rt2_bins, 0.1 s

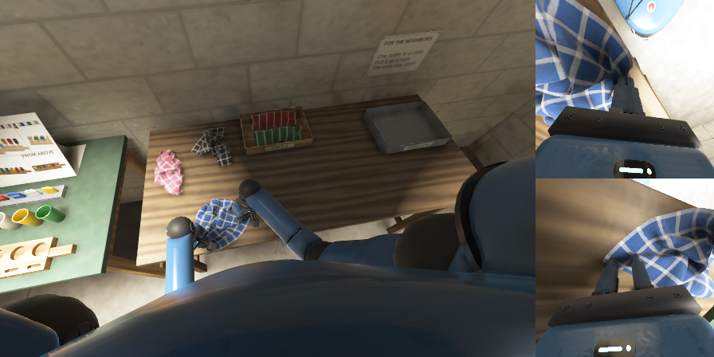R 391 38 19, -9 23 -97, -39 89 25, 27. L 316 215 24, 0 -1 -100, -70 71 0, 2. Base. Camera 94 -12 885, 47 -9 -88, -19 -98 0

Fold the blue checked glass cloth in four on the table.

0 127 128 127 122 126 128 180 128 128 128 128 128 128 245 128 128 128
